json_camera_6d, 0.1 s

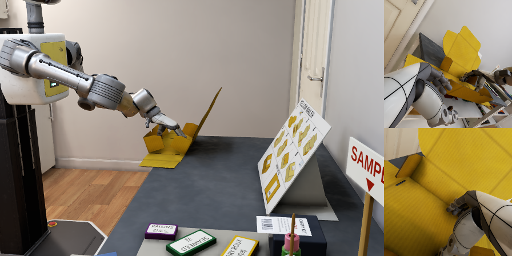R -93 75 1650, 2 97 25, 98 3 -19, 91, tips 10 -1 134, 25 105 136, 6 106 135, -11 107 131. L -187 -11 1869, -18 49 -85, -98 -5 18, 45, tips 14 -20 134, 25 -82 135, 6 -81 135, -11 -81 131. Base. Camera 1275, -1 -97 -26
{"right": {"position": [-0.093, 0.075, 1.650], "rotation": [0.193, -0.250, 0.949, 0.981, 0.033, -0.191], "gripper": 0.091, "thumb": [0.010, -0.001, 0.134], "index": [0.025, 0.105, 0.136], "middle": [0.006, 0.106, 0.135], "ring": [-0.011, 0.107, 0.131]}, "left": {"position": [-0.187, -0.011, 1.869], "rotation": [-0.051, -0.869, -0.492, -0.982, -0.046, 0.182], "gripper": 0.045, "thumb": [0.014, -0.020, 0.134], "index": [0.025, -0.082, 0.135], "middle": [0.006, -0.081, 0.135], "ring": [-0.011, -0.081, 0.131]}, "base": [0.000, 0.000, 0.000]}

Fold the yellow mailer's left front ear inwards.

{"right": {"position": [-0.094, 0.082, 1.651], "rotation": [0.194, -0.253, 0.948, 0.981, 0.044, -0.189], "gripper": 0.090, "thumb": [0.010, 0.000, 0.134], "index": [0.025, 0.104, 0.136], "middle": [0.006, 0.105, 0.136], "ring": [-0.011, 0.107, 0.131]}, "left": {"position": [-0.162, -0.015, 1.864], "rotation": [-0.051, -0.869, -0.493, -0.982, -0.046, 0.182], "gripper": 0.045, "thumb": [0.013, -0.021, 0.134], "index": [0.025, -0.082, 0.135], "middle": [0.007, -0.082, 0.135], "ring": [-0.011, -0.081, 0.131]}, "base": [0.000, 0.000, 0.000]}
